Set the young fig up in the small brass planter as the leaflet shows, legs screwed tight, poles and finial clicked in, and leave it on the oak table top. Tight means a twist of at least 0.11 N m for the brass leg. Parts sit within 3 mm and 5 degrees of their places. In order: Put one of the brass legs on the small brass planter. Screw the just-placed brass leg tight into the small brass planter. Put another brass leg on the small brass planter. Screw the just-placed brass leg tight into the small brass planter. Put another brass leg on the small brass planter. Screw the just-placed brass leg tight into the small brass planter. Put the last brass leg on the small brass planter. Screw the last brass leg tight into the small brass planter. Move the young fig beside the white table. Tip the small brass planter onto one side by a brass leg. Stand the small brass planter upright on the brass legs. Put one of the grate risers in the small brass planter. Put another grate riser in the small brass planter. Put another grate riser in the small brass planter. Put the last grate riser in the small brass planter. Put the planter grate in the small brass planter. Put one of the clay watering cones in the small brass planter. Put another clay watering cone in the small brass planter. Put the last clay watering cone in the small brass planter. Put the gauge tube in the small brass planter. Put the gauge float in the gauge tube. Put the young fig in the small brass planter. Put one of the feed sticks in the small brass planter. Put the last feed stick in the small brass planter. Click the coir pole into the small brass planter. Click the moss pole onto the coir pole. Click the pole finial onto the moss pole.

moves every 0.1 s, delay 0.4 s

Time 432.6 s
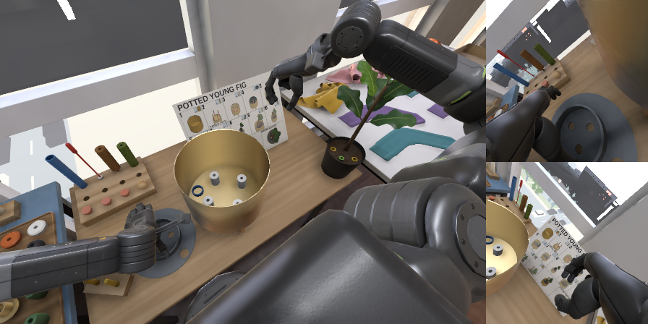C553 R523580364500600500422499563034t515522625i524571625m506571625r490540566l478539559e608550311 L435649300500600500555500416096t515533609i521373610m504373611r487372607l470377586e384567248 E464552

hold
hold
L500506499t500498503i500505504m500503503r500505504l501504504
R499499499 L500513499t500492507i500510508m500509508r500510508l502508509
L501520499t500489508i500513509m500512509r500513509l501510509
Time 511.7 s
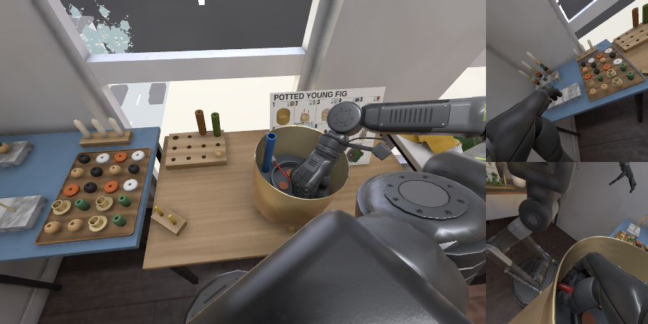C553 R542616307516594470413500451004t515533624i515562626m506544574r490540566l479539559e613540301 L361580247500600500536500407096t514531612i521376612m504375613r487375610l471379589e385547150 E464552

Rm500500497r500500497l500500497
Rt500506498i501493498
Rm500500497r500500497l500500498
Ri501494499m500500497r500501498l500501498
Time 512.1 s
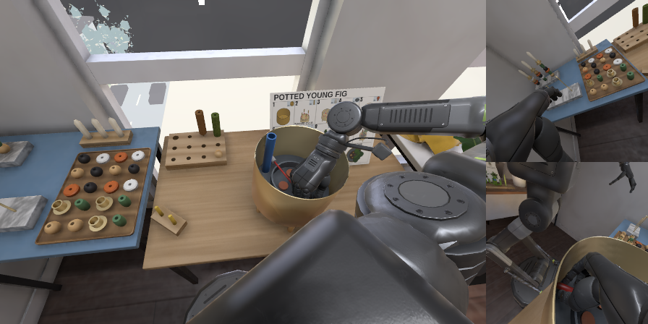C553 R542616307516594470413500451002t515535625i516560626m506544574r490540566l479539559e613540301 L361580247500600500536500407096t514531612i521376612m504375613r487375610l471379589e385547150 E464552

Rm500500497r500501498
hold
hold
hold
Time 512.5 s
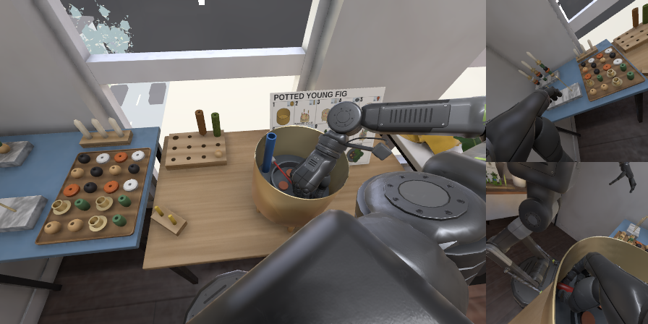C553 R542616307516594470413500451001t515535624i516559626m506544570r490540562l479540556e613540301 L361580247500600500536500407096t514531612i521376612m504375613r487375610l471379589e385547150 E464552

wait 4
R499498501
R499495501
R499492501
R499489501
R499487502
R499486502
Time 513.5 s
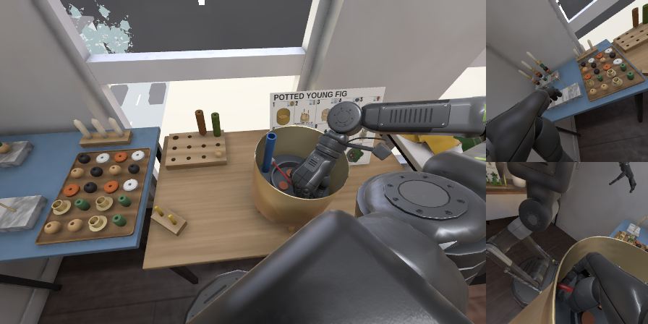C553 R542616307516594470413500451001t515535624i516559626m506544568r490541561l479540555e613540301 L361580247500600500536500407096t514531612i521376612m504375613r487375610l471379589e385547150 E464552

R499488501
R500490501
R500493501
hold
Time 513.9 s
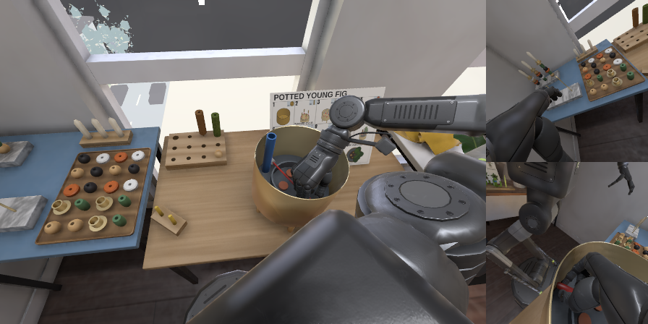C553 R542612307516594470413500451001t515535624i516559626m506544568r490541561l479540555e614539300 L361580247500600500536500407096t514531612i521376612m504375613r487375610l471379589e385547150 E464552

hold
hold
Rt501505499l500500499
R500499500t501504499i500495498
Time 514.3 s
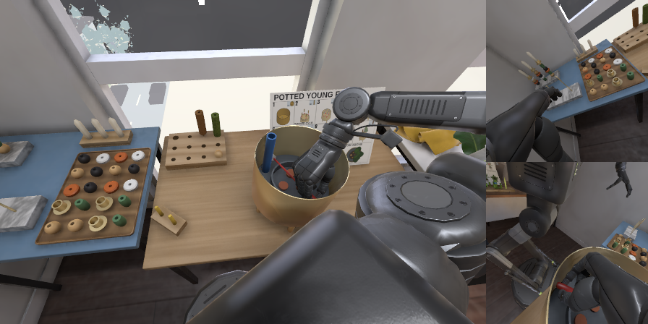C553 R542607307516594470413500452001t515535624i516559626m506544568r490541561l479540555e615538298 L361580247500600500536500407096t514531612i521376612m504375613r487375610l471379589e385547150 E464552

Ri500496499m500500501l500500501
Rt501504499r500500501
Ri500497499
Rm500500501l501499501
R499496501r500500501
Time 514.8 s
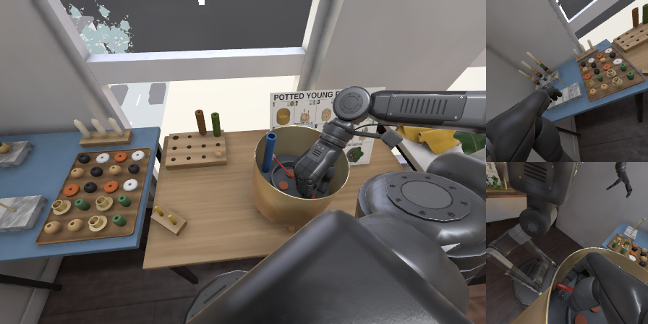C553 R542607307516594470413500451002t515534624i516558626m506544568r490541561l478540554e615538298 L361580247500600500536500407096t514531612i521376612m504375613r487375610l471379589e385547150 E464552

R499492501t500503499m500500501
R499488501
R499486502
R499487502m500500501l500500501
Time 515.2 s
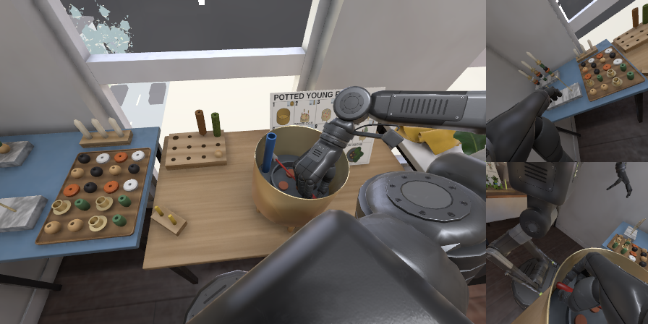C553 R542607307516594470413500451002t516535624i516559626m507544569r490541562l479540556e615538298 L361580247500600500536500407096t514531612i521376612m504375613r487375610l471379589e385547150 E464552

R499490502
R499494502
Rr500500501
hold
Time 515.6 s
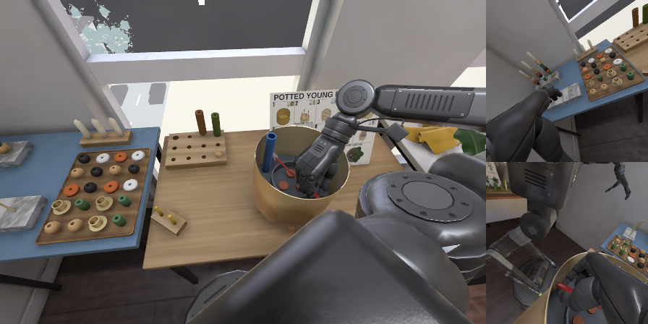C553 R542602308516594470413500451002t515534624i516559626m507544570r490541562l479539556e615538297 L361580247500600500536500407096t514531612i521376612m504375613r487375610l471379589e385547150 E464552

hold
R499496502
R498491503
R497486504501500501500
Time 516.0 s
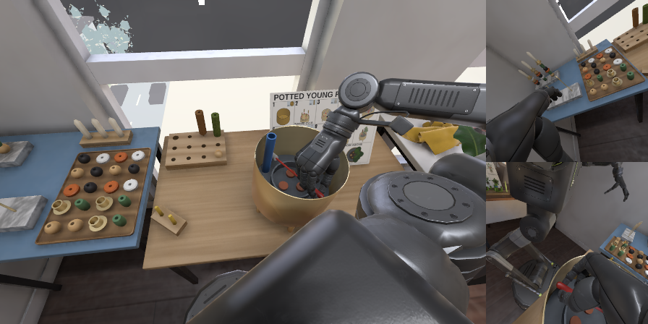C553 R541600308516594470413500451002t515534624i516559626m507544571r490541563l479539557e615538297 L361580247500600500536500407096t514531612i521376612m504375613r487375610l471379589e385547150 E464552

R497482506502500501500r499500499
R496478507503500501500
R496478507503500501500e500505500
R495478508502500502500
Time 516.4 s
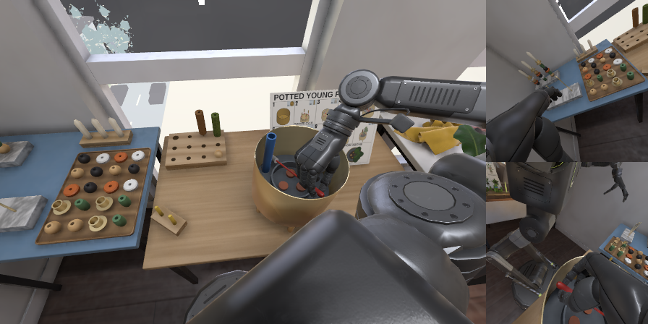C553 R541598308516594470413500452002t515534624i516559626m507544571r491541563l479539557e615538297 L361580247500600500536500407096t514531612i521376612m504375613r487375610l471379589e385547150 E464552

R495478508502500502500
R496478509502500501500
R495478509503500501500
R494479510503500501500
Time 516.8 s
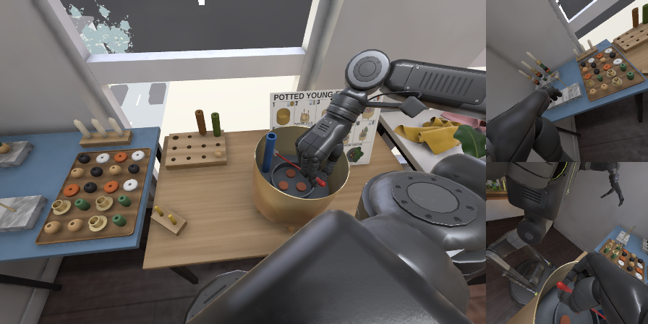C553 R540589311514596474413500452002t515534624i516559626m507544571r490541563l479539557e615540296 L361580247500600500536500407096t514531612i521376612m504375613r487375610l471379589e385547150 E464552

R494479510503500502500
R494480511502500502500
R494481512502500501500
R493481513503500501500
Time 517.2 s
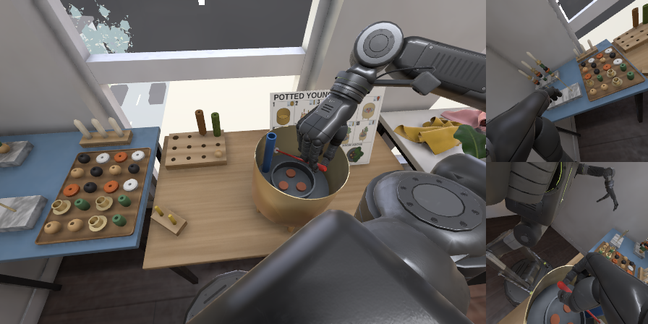C553 R538580315512597478413500452002t515534624i516559626m507544571r490541563l479539557e614541299 L361580247500600500536500407096t514531612i521376612m504375613r487375610l471379589e385547150 E464552

R493482513503500502500
R494487510
R495491507501500501500
R497495504501500500500
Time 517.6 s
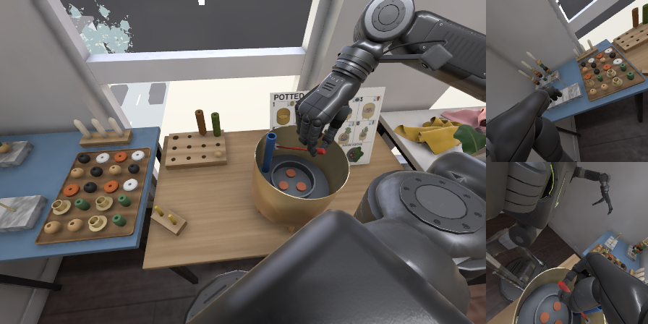C553 R535572319510598482413500452002t515534624i516559626m507544571r490541563l479539557e612542304 L361580247500600500536500407096t514531612i521376612m504375613r487375610l471379589e385547150 E464552

hold
hold
R499498504
R497495507501500501500
